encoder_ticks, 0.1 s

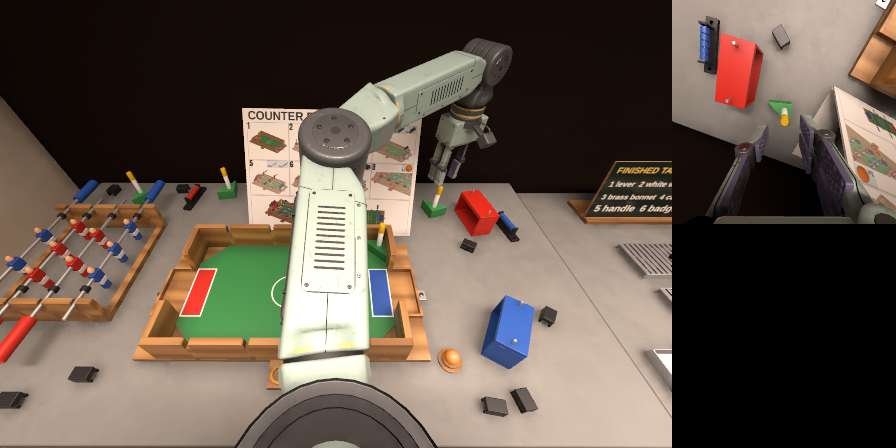R joints -6 106 92 61 75 96 101, 805 -270 139, 0 0 -100, -40 92 0, 39. Torso joints 618. Base. Head 0 46. Camera 236 0 548, 69 0 -72, 0 -100 0
1976,3258,3093,2743,2901,3144,3199,39,618,0,0,2048,2048,2572

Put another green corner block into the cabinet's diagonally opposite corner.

1969,3242,3100,2760,2909,3127,3193,36,618,0,0,2048,2048,2571
